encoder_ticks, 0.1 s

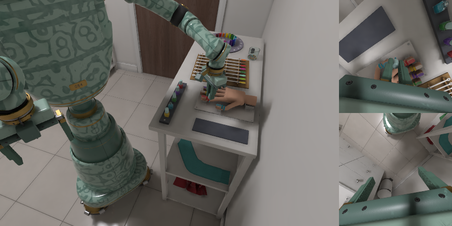R joints 102 40 -107 120 -117 91 -129, 380 -154 1059, 0 0 -100, 0 100 0, 110. L joints 4 57 -10 100 89 -107 127, 360 459 898, 0 1 -100, -98 18 0, 15. Torso joints 425. Base. Camera 800 -73 1486, -56 40 -72, 59 81 0
3210,2508,826,3413,714,3087,586,110,2098,2695,1939,3186,3064,828,3495,15,425,0,0,2048

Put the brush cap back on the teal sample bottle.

3210,2508,826,3413,714,3087,586,110,2007,2709,1948,3325,3052,830,3605,7,425,0,0,2048
